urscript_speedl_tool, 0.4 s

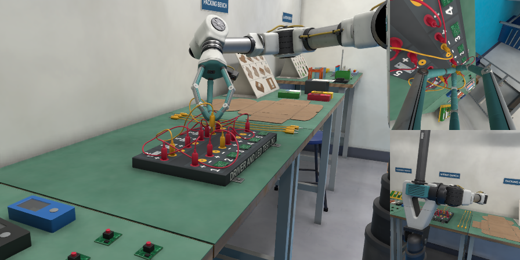R 43 195 894, -2 72 -69, 7 -69 -72, 2, tips 0 -4 197, 10 3 198, -8 2 198. Base. Camera 1102, 0 25 97, 100 -1 0

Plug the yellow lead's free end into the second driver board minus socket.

speedl(in_tool([0.014, -0.046, 0.052, -0.08, -0.01, 0.00]), a=5)
rq_move(255)
set_thumb([0.000, 0.000, 0.000])
set_index([-0.002, -0.001, 0.000])
set_middle([0.000, -0.003, 0.000])
set_base([0.000, 0.000, 0.000])
